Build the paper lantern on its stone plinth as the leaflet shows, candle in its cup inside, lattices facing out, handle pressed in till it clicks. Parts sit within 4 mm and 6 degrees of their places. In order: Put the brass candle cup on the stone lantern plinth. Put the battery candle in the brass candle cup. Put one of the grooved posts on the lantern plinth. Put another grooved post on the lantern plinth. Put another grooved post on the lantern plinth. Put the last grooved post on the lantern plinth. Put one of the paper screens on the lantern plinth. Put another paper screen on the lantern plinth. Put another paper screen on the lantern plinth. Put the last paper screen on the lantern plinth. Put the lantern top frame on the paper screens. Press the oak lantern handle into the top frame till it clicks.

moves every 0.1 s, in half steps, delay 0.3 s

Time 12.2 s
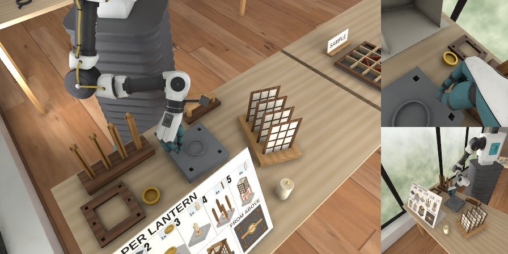C551 R485688375519598489448500415000t515540624i517551625m506544571r490540563l479539557e410648417

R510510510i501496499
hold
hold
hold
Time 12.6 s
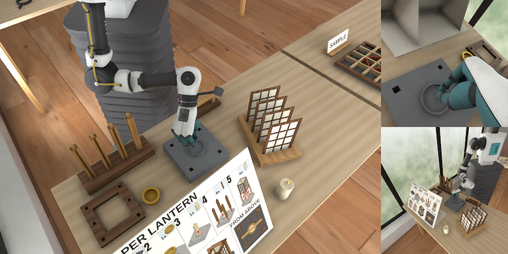C551 R496691381519598492462500408000t515540624i517551625m506544569r490541561l478540555e419654428

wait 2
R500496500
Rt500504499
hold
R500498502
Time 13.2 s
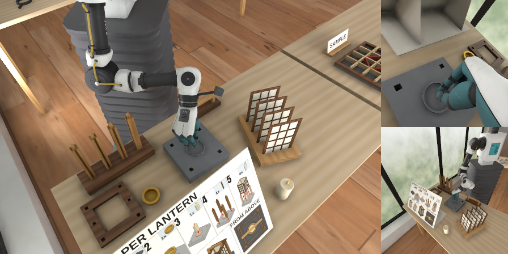C551 R496691381520598492462500407000t515540624i517551626m506544568r490541561l478540555e419654428

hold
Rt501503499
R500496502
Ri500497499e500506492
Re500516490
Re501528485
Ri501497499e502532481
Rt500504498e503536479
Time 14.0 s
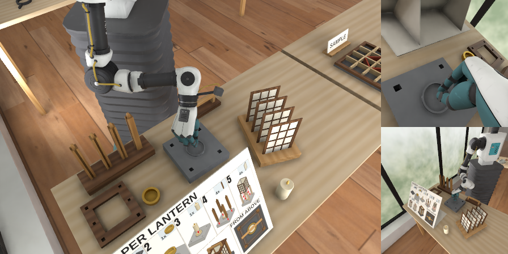C551 R496691381520598492462500407000t515539624i517551625m506544568r490541561l478540555e419654428

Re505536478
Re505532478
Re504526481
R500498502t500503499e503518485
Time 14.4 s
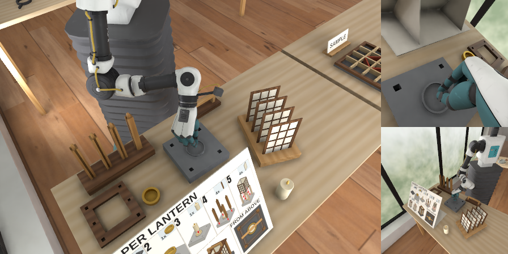C551 R496691381520598492462500407000t515539624i517551625m506544568r490541561l478540555e419660425

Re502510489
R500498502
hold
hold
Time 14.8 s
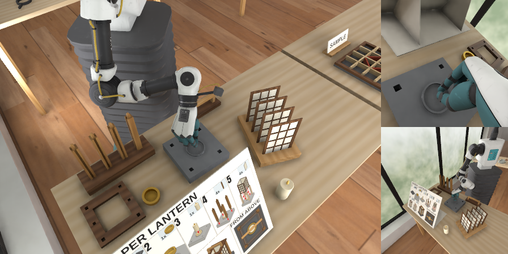C551 R496691381520598492462500407000t515539624i517551625m506544568r490541561l478540555e420666422

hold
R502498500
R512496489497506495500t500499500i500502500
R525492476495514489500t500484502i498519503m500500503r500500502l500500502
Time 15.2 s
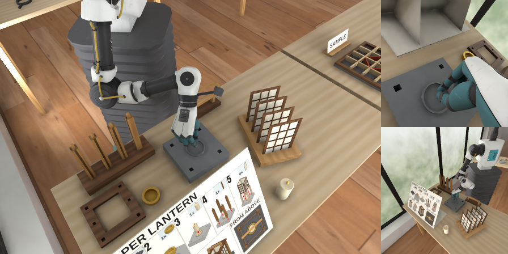C551 R496691381520598492462500407000t515539624i517551625m506544568r490541561l478540555e420666422

R540488458492522483500t500469501i498535501m500500505r500499504l501498503
R547486446489526480500t500467500i498536500m500500506r500499505l501499504
R548488442487528478500m500500502r500499503
R543490445487528478500m500500501
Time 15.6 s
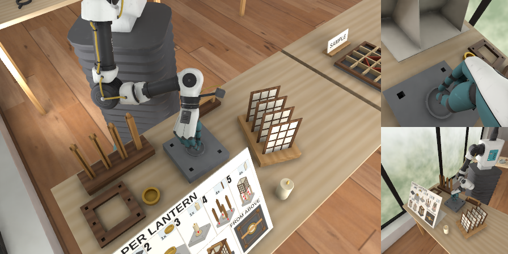C551 R499690378524596489457500410005t515532625i517560627m506543570r490541562l478540556e422666421

R533490456488522484500t500497500i500502499
R524492468492516490500m500500501
R513494483495508495500
Rt500501500
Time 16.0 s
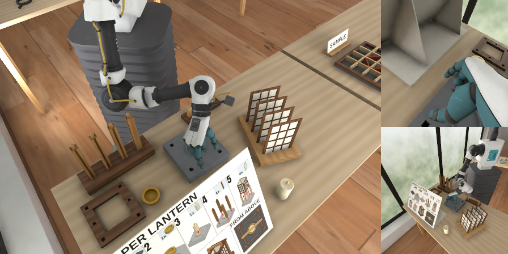C551 R508688366534591476441500419048t515504624i515590626m506543574r490540566l479539559e431665417

hold
hold
hold
hold
B500500499
